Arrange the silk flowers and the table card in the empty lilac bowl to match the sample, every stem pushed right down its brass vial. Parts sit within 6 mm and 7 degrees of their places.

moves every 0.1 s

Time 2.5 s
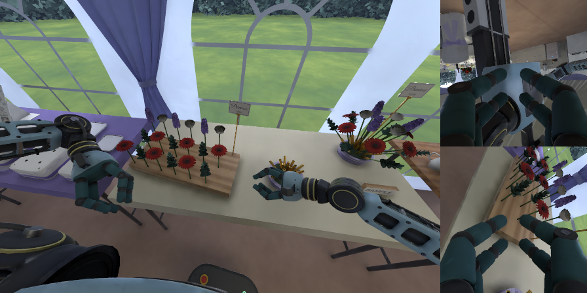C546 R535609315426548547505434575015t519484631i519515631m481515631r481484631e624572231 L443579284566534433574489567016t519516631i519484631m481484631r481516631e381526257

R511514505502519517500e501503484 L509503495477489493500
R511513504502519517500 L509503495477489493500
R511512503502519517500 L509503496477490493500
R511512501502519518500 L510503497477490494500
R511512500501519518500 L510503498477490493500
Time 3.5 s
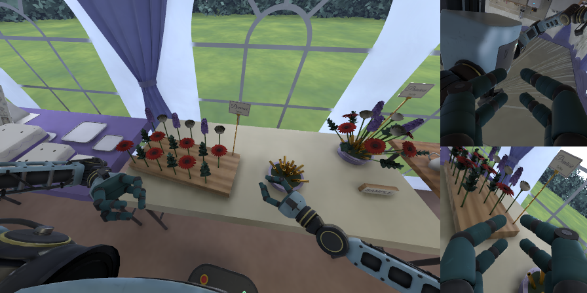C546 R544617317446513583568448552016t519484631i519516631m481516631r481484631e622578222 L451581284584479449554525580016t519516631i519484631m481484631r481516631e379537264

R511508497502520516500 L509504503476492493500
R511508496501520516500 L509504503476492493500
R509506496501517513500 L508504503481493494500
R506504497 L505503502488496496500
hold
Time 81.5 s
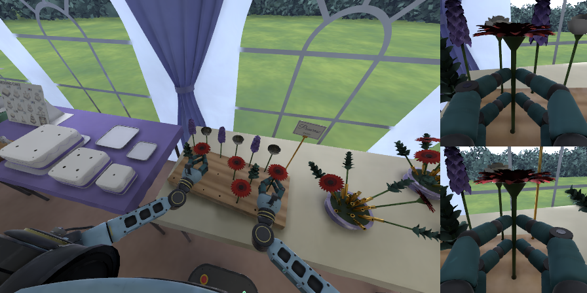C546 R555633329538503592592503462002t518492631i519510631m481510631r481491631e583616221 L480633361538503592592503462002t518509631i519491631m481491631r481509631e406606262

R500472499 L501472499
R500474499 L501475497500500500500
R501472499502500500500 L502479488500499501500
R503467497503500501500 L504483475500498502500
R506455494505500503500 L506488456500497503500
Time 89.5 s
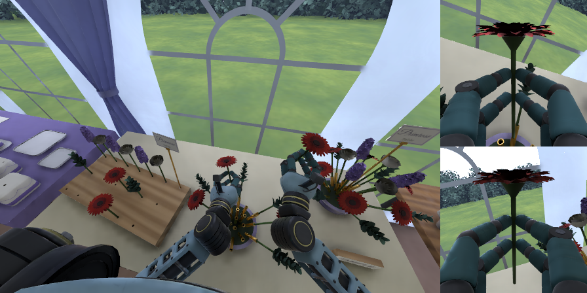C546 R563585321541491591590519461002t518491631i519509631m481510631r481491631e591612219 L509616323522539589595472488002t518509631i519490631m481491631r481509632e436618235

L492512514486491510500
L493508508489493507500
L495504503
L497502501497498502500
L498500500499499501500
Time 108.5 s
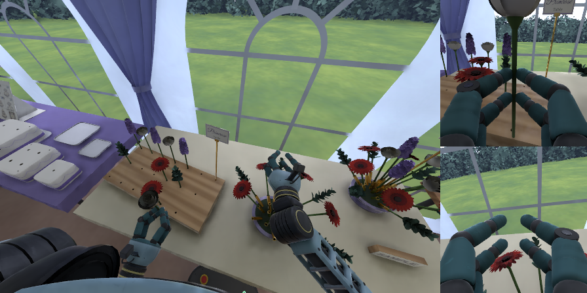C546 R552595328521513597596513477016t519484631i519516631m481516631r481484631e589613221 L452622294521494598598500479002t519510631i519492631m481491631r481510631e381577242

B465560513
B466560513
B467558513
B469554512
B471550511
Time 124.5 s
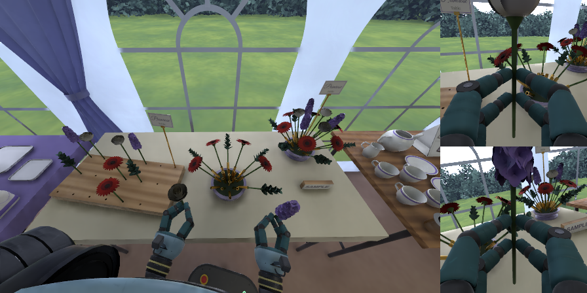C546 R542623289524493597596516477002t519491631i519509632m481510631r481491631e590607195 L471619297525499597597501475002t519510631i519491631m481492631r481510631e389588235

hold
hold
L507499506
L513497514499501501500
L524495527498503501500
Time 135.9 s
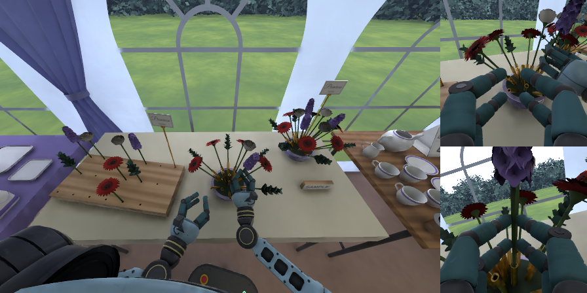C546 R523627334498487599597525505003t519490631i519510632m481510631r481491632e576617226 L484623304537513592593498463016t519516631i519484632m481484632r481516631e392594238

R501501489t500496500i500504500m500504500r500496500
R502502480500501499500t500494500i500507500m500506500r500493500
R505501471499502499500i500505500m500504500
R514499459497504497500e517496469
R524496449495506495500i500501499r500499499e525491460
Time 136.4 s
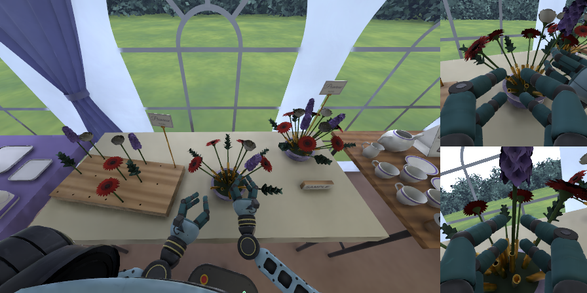C546 R524627325500488599597524503016t519484631i519516632m481516631r481484632e579617220 L484623304537513592593498463016t519516631i519484632m481484632r481516631e392594238

R532494444493507494500
R535492445493508494500
R530493455494507495500
R523494467496505496500
R513497480
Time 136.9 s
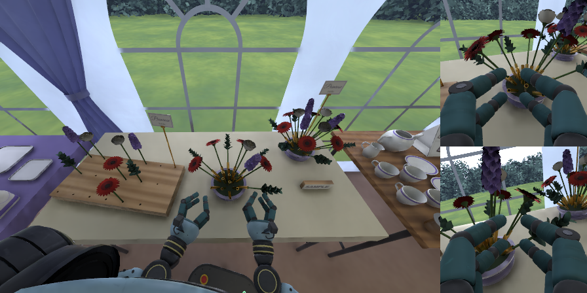C545 R536625306508497600598517493017t519484631i519516631m481516631r481484631e589611205 L484623304537513592593498463016t519516631i519484632m481484632r481516631e392594239

hold
hold
R501500499
hold
hold
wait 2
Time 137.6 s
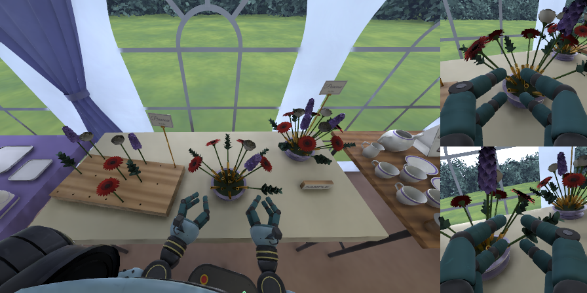C546 R537625304509497600598516491017t519484631i519516631m481516631r481484631e590610203 L484623304537513592593498463016t519516631i519484632m481484632r481516631e392594238

B499504501
B497512503
L499500500 B494520506
B492528509
B490536511
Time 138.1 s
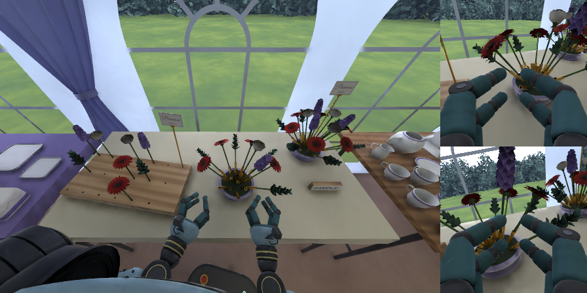C545 R537625304509497600598516492017t519484631i519516631m481516631r481484631e591610202 L483623304537513592593499463016t519516631i519484632m481484632r481516631e393594239

B488543513
B487549515
R499499499 B485554516
B483559517
B482563519
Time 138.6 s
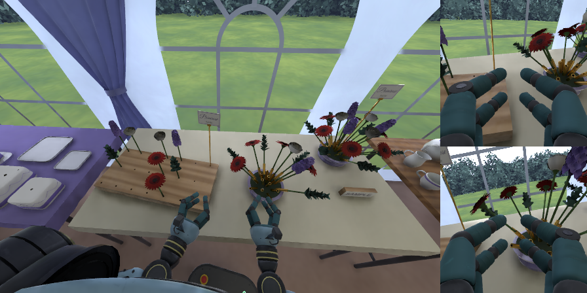C546 R537625304509497600598516491017t519484631i519516631m481516631r481484631e593610202 L484623304537513592593499463016t519516631i519484632m481484632r481516631e395594239

B482566520
B481567520
B480568520
B480567520
B481566520
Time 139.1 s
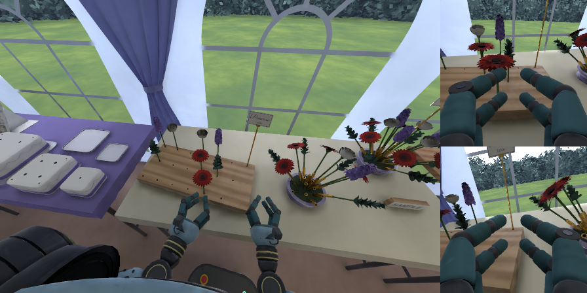C546 R537625304509497600598516491017t519484631i519516631m481516631r481484631e594610202 L484623304537513592593498463016t519516631i519484632m481484632r481516631e396594239

B482563519
B484560518
B485555517
B486550515
B487544513
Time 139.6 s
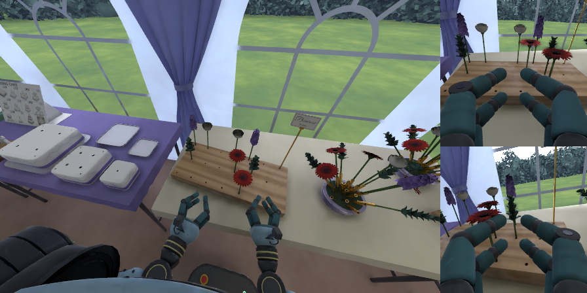C546 R538625304509497600598515491017t519484631i519516631m481516631r481484631e594610202 L484623304537513592593498463016t519516631i519484632m481484632r481516631e395594239

B490537511
B492530509
B494522507
B496514504
hold
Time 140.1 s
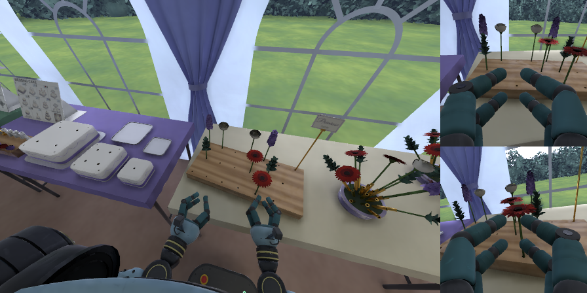C546 R538625304509497600598515491017t519484631i519516631m481516631r481484631e592610203 L484623304537513592593498463016t519516631i519484632m481484632r481516631e394594238

hold
hold
R501507504499502499500 L500503508 B500501500
R499515509498505496500 L497507518501500500500
R500525519496509493500 L495513533502500500500
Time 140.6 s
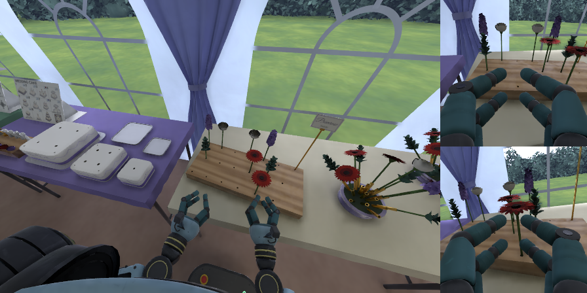C545 R537628305512498599598513488017t519484631i519516631m481516631r481484631e589611203 L483624307537513592593499463016t519516631i519484632m481484632r481516631e392594239

R501532526494512491500 L495518547503500500500
R504529528494512492500 L495522557503500500500
R503522523495510494500 L495523562504500500500
R502512515 L494523563
L493523563503500500500
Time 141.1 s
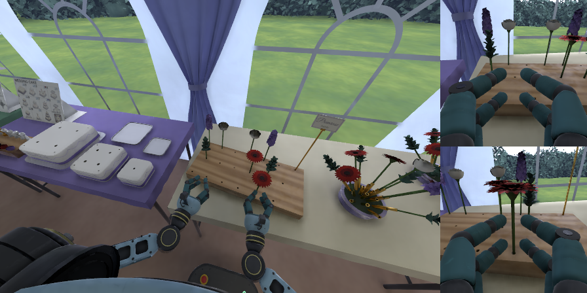C546 R538637314525502597597504475017t519484631i519516631m481516631r481484631e578616209 L482632327537508593593500463016t519516631i519484632m481484632r481516631e396600247

L493523563503500500500
L494523564503500500500
L494523564
L494523562502501501500e522510536
L494521556e520507536
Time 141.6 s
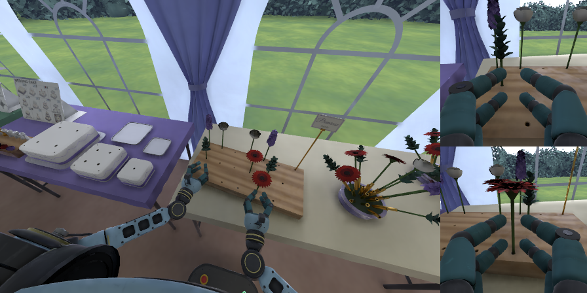C546 R539637315525503597597503475017t519484631i519516631m481516631r481484631e577617209 L479642355537504593593502463016t519516631i519484632m481484632r481516631e405606259

L495518549501501501500
L496513536
R500499499 L497508524501500500500
L498504513
L499502506500500500500
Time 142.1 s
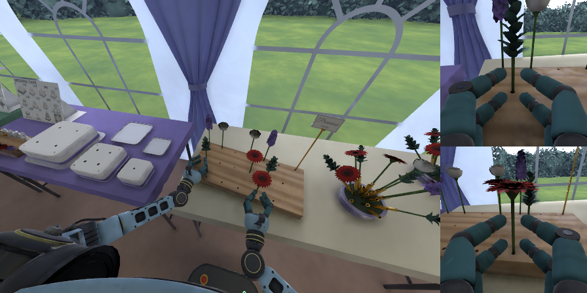C546 R539637315525503597597503475017t519484631i519516631m481516631r481484631e577616209 L478646367538502593593503462016t519516631i519484632m481484632r481516631e410607268

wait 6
L501499498
hold
hold
hold
R502500504 L503499504
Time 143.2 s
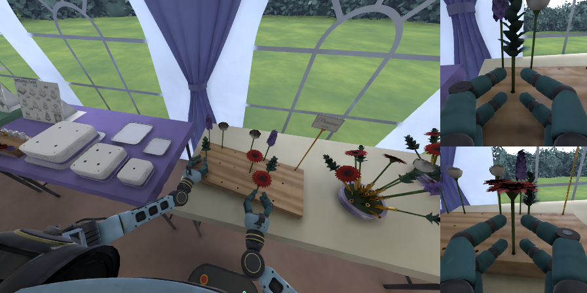C546 R539637315525503597597503475017t519484631i519516631m481516631r481484631e577617209 L478646368538503592592503462016t519516631i519484632m481484632r481516631e411607268

R503500510 L505499510
R504500517 L507499516
R505500521500500499500 L508499519501500500500
R505500520 L508500519
R505499518 L508499518
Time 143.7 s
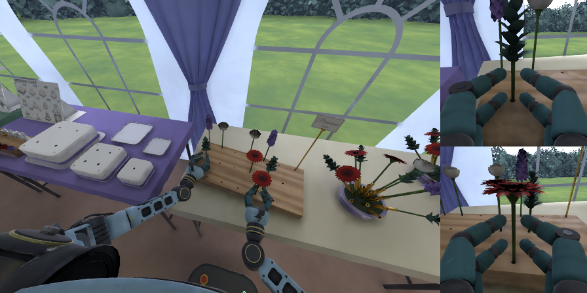C546 R540637321526502597597503474017t519484631i519516631m481516631r481484631e576617213 L480646373538502593592503462016t519516631i519484632m481484632r481516631e415608272

R504499514 L506499514
R503499510 L505499509
hold
hold
hold
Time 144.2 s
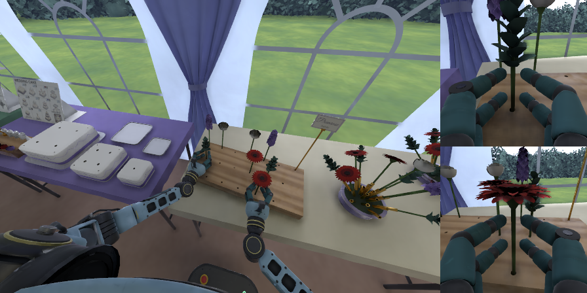C546 R541637325525502597597502474017t519484631i519516631m481516631r481484631e576618215 L482646377538502592592503462016t519516631i519484632m481484632r481516631e418608275

L500499500
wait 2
R500500500 L500500500
Rt500506500i500496500m500495500r500504500 L500500500499500500500t500494500i500507500m500506500r500494500
R500500500501500501500
Rt500506500i500496500m500495500r500504500 L500500499t500494500i500507500m500507500
Rt500506500i500496500m500495500r500504500 Lt500494499i500507499m500507499r500494499
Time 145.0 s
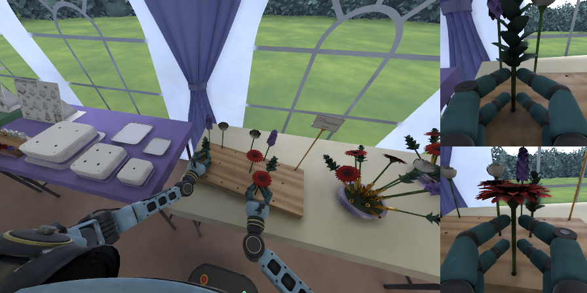C546 R541637325525502597597503475007t519489631i519513631m481511631r481487631e576618216 L482647378538503592592502462005t519510632i519489632m481489632r481511631e418608275

Rt500506500i500496500m500495500r500504500 Li500507499m500507499r500494499
Rt500501499i500496500m500500499r500504500 Lt500498499i500504498m500503498r500498499
Rt500500499i500501500m500500499r500504500 Lt500496498i500507497m500507497r500495498
Ri500501500r500502500
Rt500506498i500495498m500493498r500504498 Lm500506497
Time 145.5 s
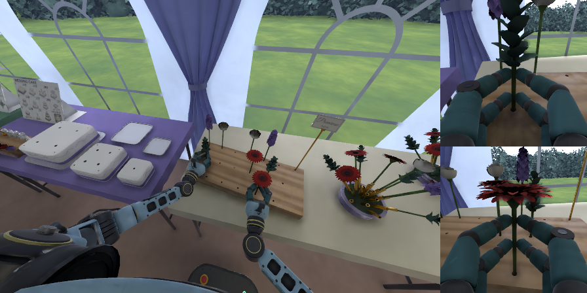C546 R541637325525502597597503475005t519491631i519512631m481511631r481491631e576618216 L482647378538503592592502462002t519509631i519491632m481491631r481509631e418608275

Ri500494498m500492498
hold
Rm500494498
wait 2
R501496499 L501495499
R501491499e503499501 L501490499
R501482499e504499500 L501482499
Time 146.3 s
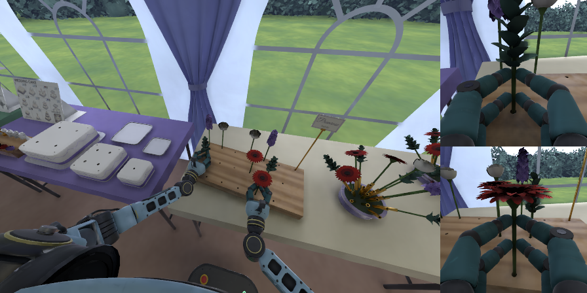C546 R541636325525502597597503474002t519492631i519510631m481510631r481491631e576618215 L482645378538503593592502462002t519509631i519491632m481491631r481509631e418608275

R501475499e504499499 L501476499
R501472499e503499498 L501472499
R501471499500500500500e502499498 L501470499
R500473499e502499498 L501472499
R501475499 L501474498501500501500
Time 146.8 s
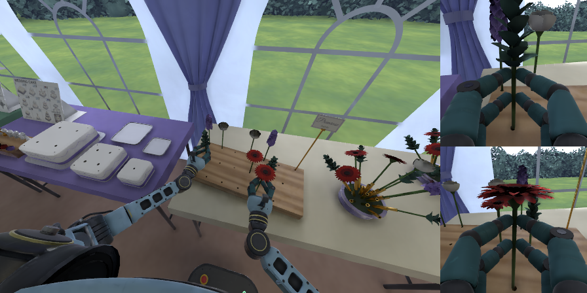C546 R541626325525502597597503474002t519492631i519511631m481510631r481491631e577617215 L482635378538503592592502462002t519509631i519491632m481491631r481509631e415608272

R502477498503499501500 L504479491502502504500
R505480498505498503500 L508484482503504507500
R510482496508497505500 L515487468504507510500
R513484496509496507500 L521491456505510511500e482493488
R513487495509497506500 L525494446506511511500e481492486
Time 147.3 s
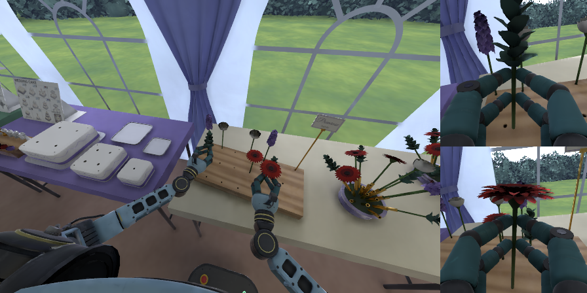C546 R544618325522496597597510478002t519492631i519511631m481509631r481491631e581616213 L487630368544504589588514455002t519509631i519491632m481491631r481509631e410607268

R511490496507497505500 L527496442506513510500
L527498440506514510500
L526498439506515509500m500505498
R501498499t500504499r500505498 L525498440506516509500
L522498443506517508500
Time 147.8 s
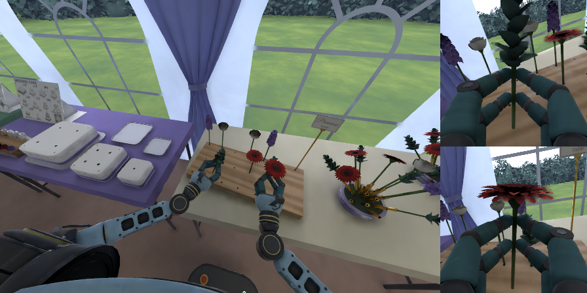C546 R546616324520492598597515481002t519492631i519511631m481509631r481491631e585614213 L497629345560504580576529442002t519509631i519491632m481491631r481509631e403604263

L517499453505515507500
L512499465503511505500
L507500478502507503500
L504499489
hold
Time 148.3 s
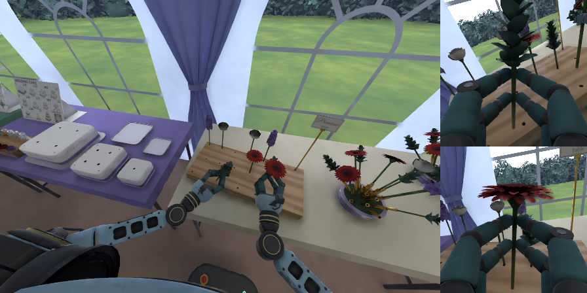C546 R546616324520492598597515481002t519493632i519511631m481509631r481491631e585614213 L501629334569505572566536434002t519509631i519491632m481491631r481509631e399601261

hold
hold
B500499499
B502493493
B504482480
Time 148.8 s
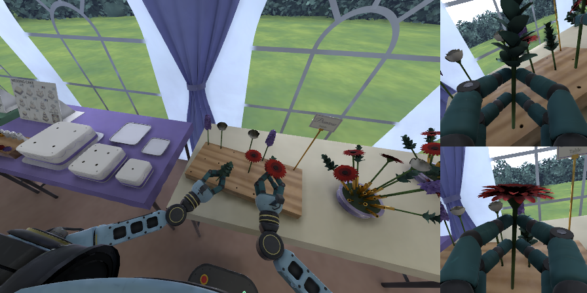C546 R547616324520492598597514481002t519493632i519511631m481509631r481491631e585614213 L502629333569505572566535434002t519509631i519491632m481491631r481509631e399601260

B507470466
B509458453
Li500507497m500505499r500494497 B511449442
B512442434
B512438429
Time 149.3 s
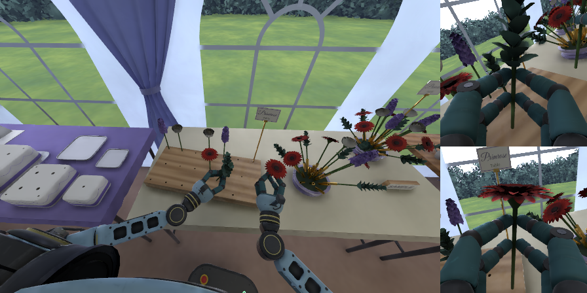C546 R547616324521493598597515481002t519493632i519511631m481509631r481491631e582614214 L502629333569505572566536434002t519509631i519491632m481490632r481509631e395601258

B512436428
B511438429
B511442434
B510449442
B509458452
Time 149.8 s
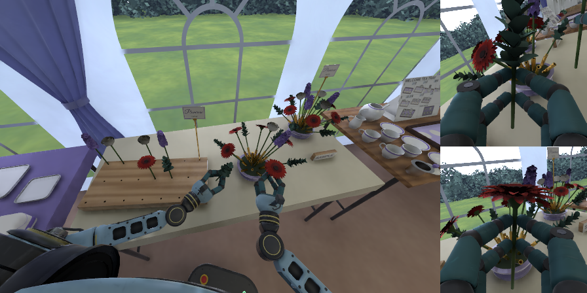C546 R546616324520492598597515481002t519493632i519511631m481509631r481491631e581614214 L501629333569505572566536434002t519509631i519491632m481491632r481509631e394601259

B507470464
Ri500494497 B504482479
hold
hold
hold
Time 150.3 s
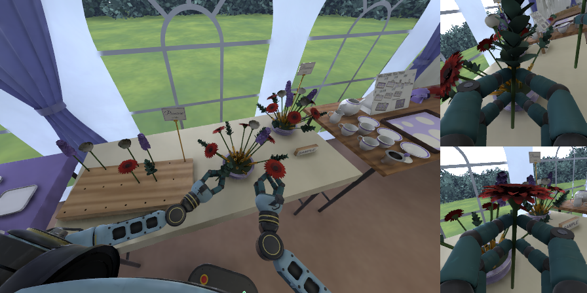C546 R546616324520492598597514481002t519493632i519511631m481509631r481491631e585615213 L501629333569505572566536434002t519509631i519491632m481491632r481509631e399601261

hold
hold
hold
hold
hold
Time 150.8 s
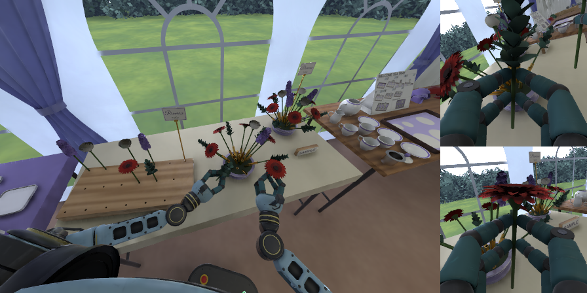C546 R546616324520492598597515481002t519493632i519511631m481509631r481491631e584614213 L501629333569505572566536434002t519509631i519491632m481491632r481509631e399601261

Lm500506497r500496498
hold
hold
R501500503502500502500
R503500508505500504500
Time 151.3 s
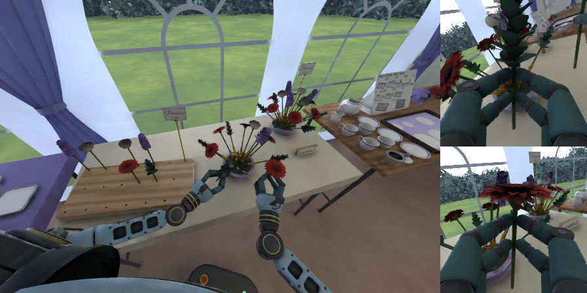C546 R546616325521492598597516481002t519493632i519511631m481509631r481491631e584614213 L501629333569505572566536434002t519509631i519491632m481491631r481510631e399601261

R505502517509499507500
R507503525512499509500
R508504530514498512500
R509504533515499513500
R509504533515499513500
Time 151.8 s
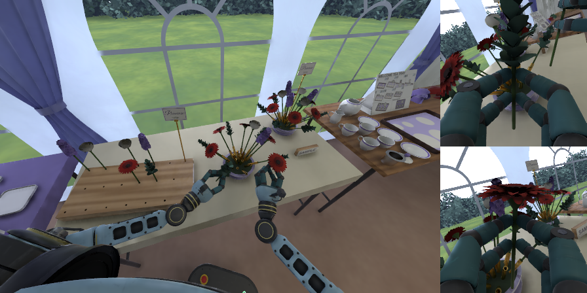C546 R549617336522478595594532486002t519493632i519511631m481509631r481491631e583616221 L501629333569505572566536434002t519509631i519491632m481491631r481510631e399601261

R508504531515499512500
R506503525512498510500
R505501518509498507500
R503500510505499504500 Lm500504499
hold
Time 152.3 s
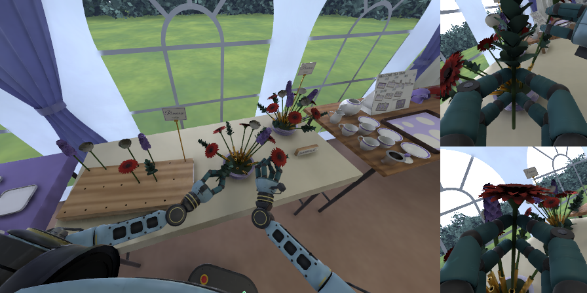C546 R552618344523467592590543493002t519493632i519511631m481509631r481491631e579615232 L501629333569505572566536434002t519509631i519491632m481491631r481510631e399601261

hold
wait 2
R500502500500500501500
R498504502
R497506503
R497506503
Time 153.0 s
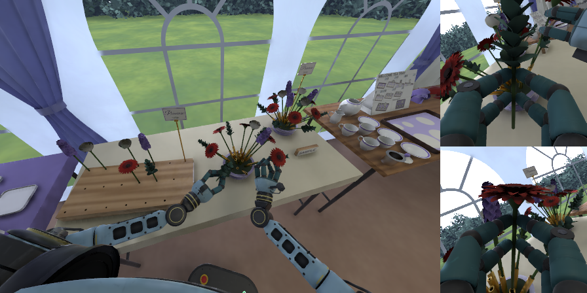C546 R551619345523467591589544493002t519493632i519511631m481509631r481491631e578616233 L501629333569505572566536434002t519509631i519491632m481491632r481509631e399601261

R497505502
R497505502
R497506502
R497506502
R496508503
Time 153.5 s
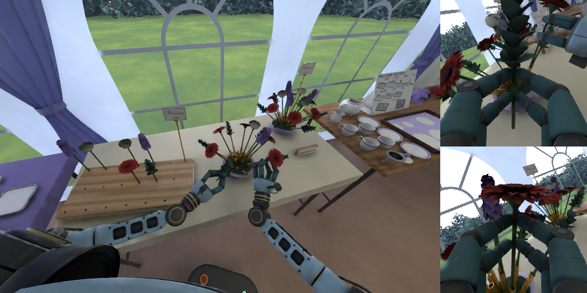C546 R550622346523467591589544493002t519493632i519511631m481509631r481491631e576616235 L501629333569505572566536434002t519509631i519491632m481491632r481509631e399601261

R495510504
R494512505
R493513506
R493514506
R493514506
